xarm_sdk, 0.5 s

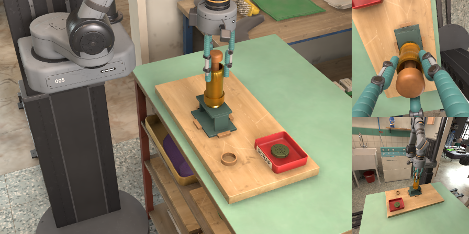R 237 386 208, 0 -1 -100, 52 -85 1, 48. Base. Camera 1286 -115 962, -74 27 -62, 36 93 -2
arm.set_servo_cartesian([236.5, 385.7, 207.8, 179.7, 0.2, 31.5])
arm.set_gripper_position(318)
base.move(0.0, 0.0, 0.0)

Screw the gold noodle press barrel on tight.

arm.set_servo_cartesian([236.5, 385.7, 206.8, 179.7, 0.2, -1.2])
arm.set_gripper_position(255)
base.move(-0.2, 0.0, 0.0)
